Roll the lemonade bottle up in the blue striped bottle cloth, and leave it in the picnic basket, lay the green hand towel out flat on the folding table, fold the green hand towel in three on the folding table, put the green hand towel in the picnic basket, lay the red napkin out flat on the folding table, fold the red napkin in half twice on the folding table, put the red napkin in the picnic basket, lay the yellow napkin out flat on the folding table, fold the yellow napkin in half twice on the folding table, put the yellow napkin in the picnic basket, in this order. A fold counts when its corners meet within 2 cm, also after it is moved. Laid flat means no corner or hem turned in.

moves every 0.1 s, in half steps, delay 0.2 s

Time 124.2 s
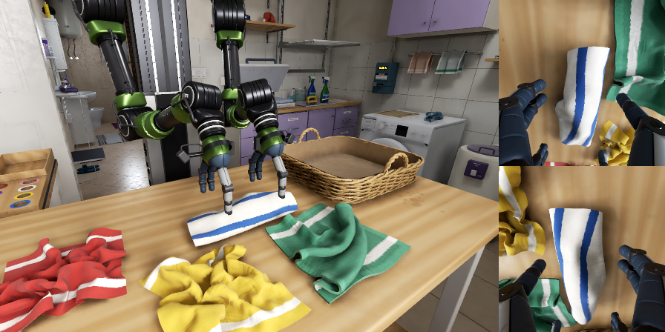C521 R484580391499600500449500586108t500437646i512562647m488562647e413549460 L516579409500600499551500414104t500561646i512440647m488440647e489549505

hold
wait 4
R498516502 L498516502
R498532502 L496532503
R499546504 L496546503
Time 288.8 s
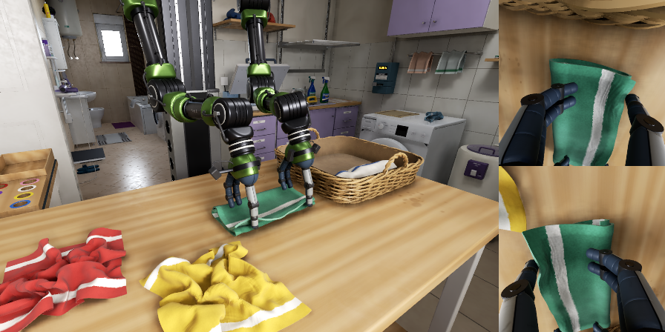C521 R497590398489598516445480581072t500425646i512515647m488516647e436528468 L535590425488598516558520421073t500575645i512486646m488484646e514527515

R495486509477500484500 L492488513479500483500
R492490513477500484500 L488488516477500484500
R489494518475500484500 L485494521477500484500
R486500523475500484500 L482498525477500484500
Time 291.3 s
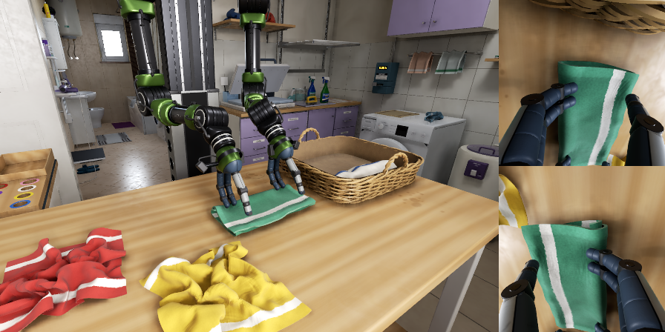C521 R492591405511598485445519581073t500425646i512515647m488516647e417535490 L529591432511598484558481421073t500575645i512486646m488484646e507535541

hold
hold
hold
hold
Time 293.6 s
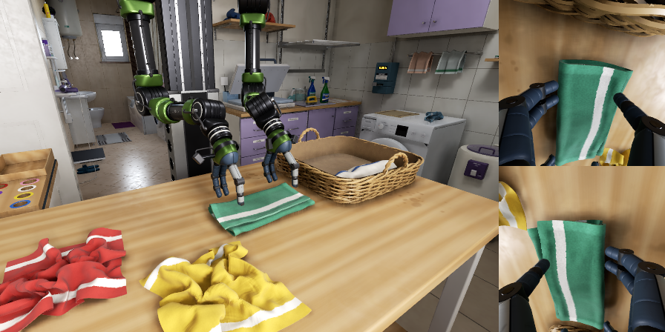C521 R490587408510598485446518582081t500444645i512543647m488542647e415536493 L528587434511598485559482421080t500555646i512458647m488458646e507535542

R501474467509514507500t500502500i500500499m500501500 L511472482509490507500t500498500i500499500m500499500
R500474462509514507500t500506500i500496500m500496500 L514472477509490507500t500494500i500504500m500504500
R502474461509512507500t500502500i500503500m500503500 L516474477509490507500t500498500i500497500m500497500
R499480472507508505500t500501500 L513482484
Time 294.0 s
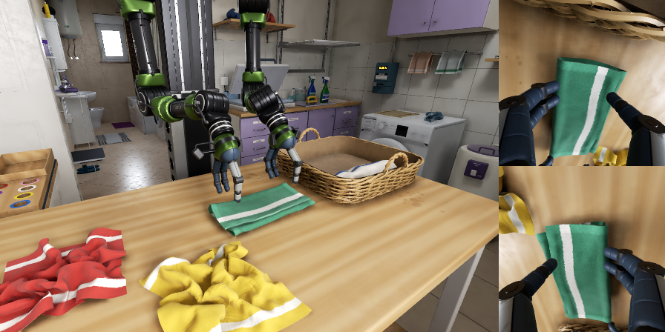C521 R490583405506599489451512586068t500454646i512540646m488540646e419535488 L530583431508599491563488424069t500546646i512460647m488460647e507534536

R499488484 L509488490503496504500
R499494494502502500500
L498496502
hold
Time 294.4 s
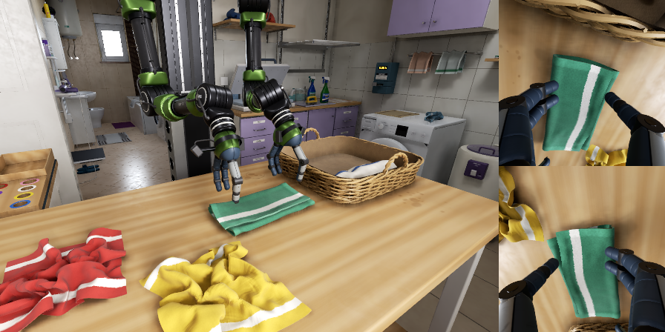C521 R490580399503600493456507589068t500456646i512542646m488542646e423534483 L532580428505600495567493426069t500543646i512458647m488458647e508533530

hold
R501512508496496499500
R502524514489490496500
R501534520487486492500
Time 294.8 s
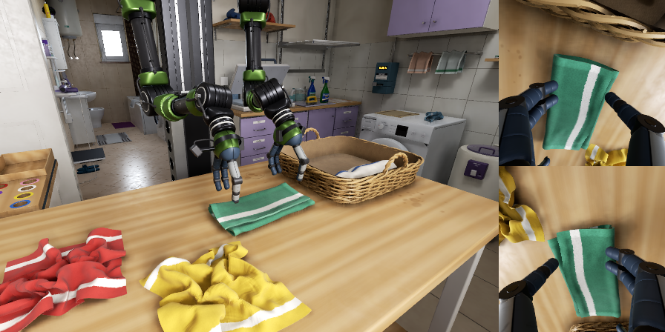C521 R490579399503600494456507590069t500456646i512542646m488543646e423534483 L532579428505600495567493426069t500544646i512457647m488457647e508533530

R499534520484486490500
R499528516487488492500
R500526510489490494500
R501522506
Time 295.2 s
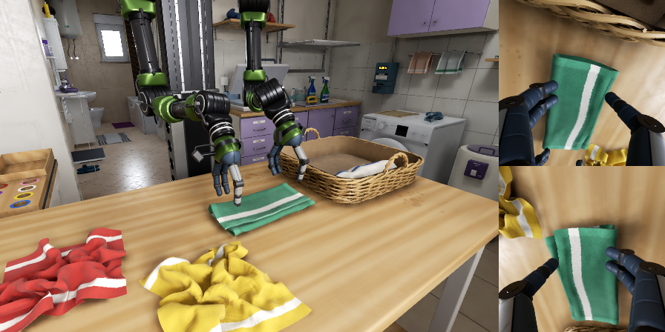C521 R491584401507599488451513586069t500456646i512542646m488543646e420535487 L532579428505600495567493426069t500544646i512457647m488457647e508533530

R500520502
R500518502
R498516502
R498514502
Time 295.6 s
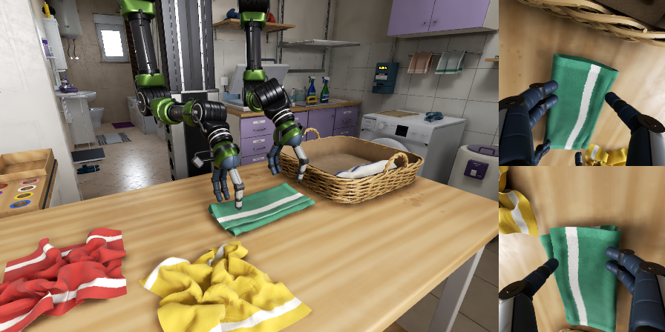C521 R491588402510598484448519583069t500456646i512542646m488543646e418535489 L532579428505600495567493426069t500544646i512457647m488457647e508533530

R498510502
hold
hold
R500500502
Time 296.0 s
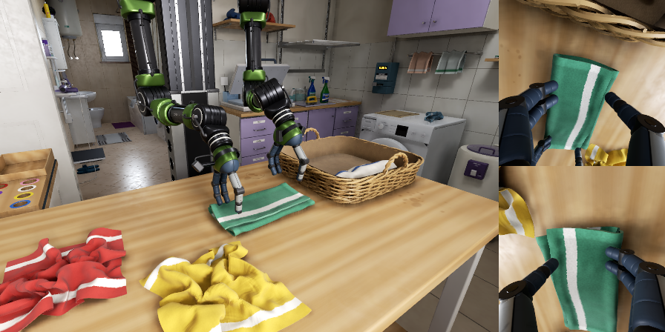C521 R491590402510598484448519583069t500456646i512542646m488543646e417535489 L532579428505600495567493426069t500544646i512457647m488457647e508533530

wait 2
R502498500
R504498497
R505498495
R505498493
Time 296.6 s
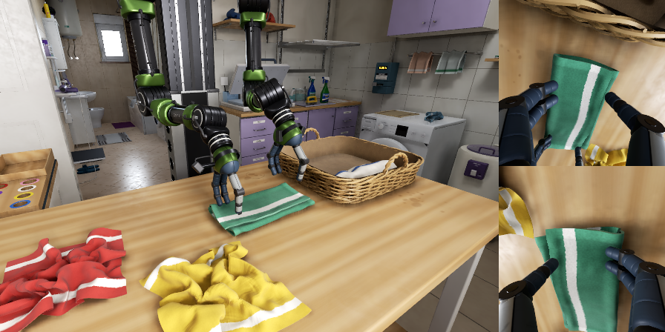C521 R491591402510598484448519583069t500456646i512542646m488543646e417535489 L532579428505600495567493426069t500544646i512457647m488457647e508533530

R505498493
R505498493
R505498493
R505498493
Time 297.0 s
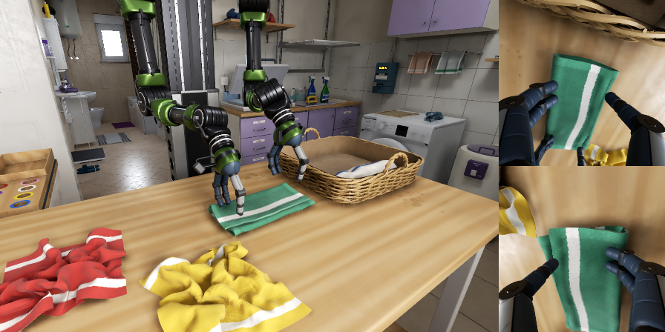C521 R492591401510598484448519583069t500456646i512542646m488543646e418535488 L532579428505600495567493426069t500544646i512457647m488457647e508533530

hold
hold
hold
hold
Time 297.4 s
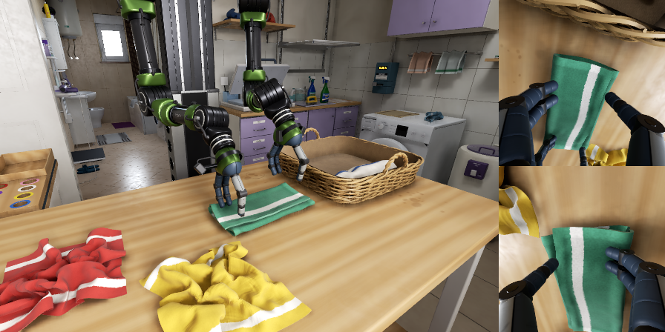C521 R493591400510598484448519583069t500456646i512542646m488543646e420535487 L532579428505600495567493426069t500544646i512457647m488457647e508533530

R498492502
R497488505
R492486513
R487490520
R486496523
R489500518
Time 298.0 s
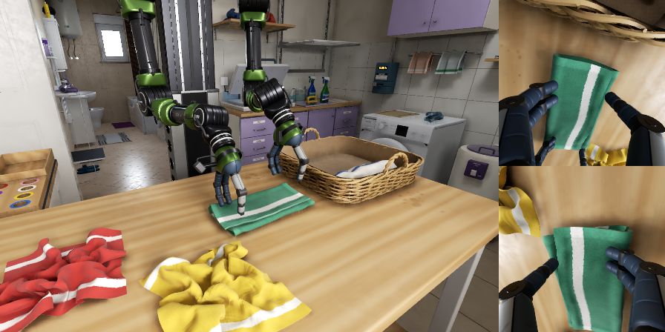C521 R492590400510598484448519583069t500456646i512542646m488543646e419535488 L532579428505600495567493426069t500544646i512457647m488457647e508533530

R494504511
R497508507
R499514504
R499516504
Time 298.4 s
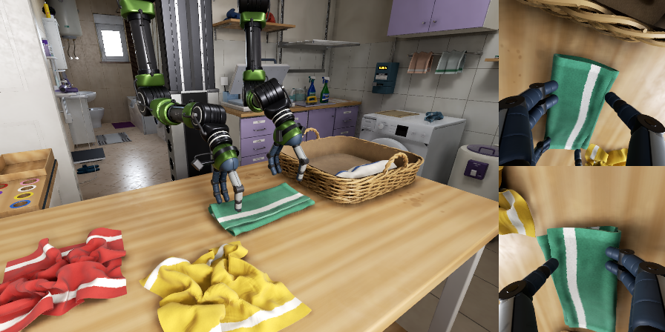C521 R491589403510598484448519583069t500456646i512542646m488543646e417535490 L532579428505600495567493426069t500544646i512457647m488457647e508533530

hold
hold
hold
hold
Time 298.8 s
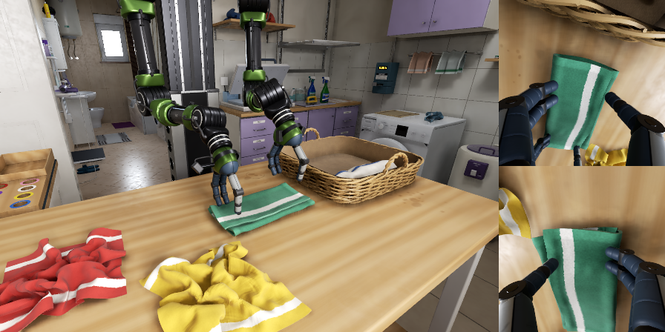C521 R490592403510598484448519583069t500456646i512542646m488543646e417535490 L532579428505600495567493426069t500544646i512457647m488457647e508533530

R502500500
R503500495
R505500493
R505498493
R505498493
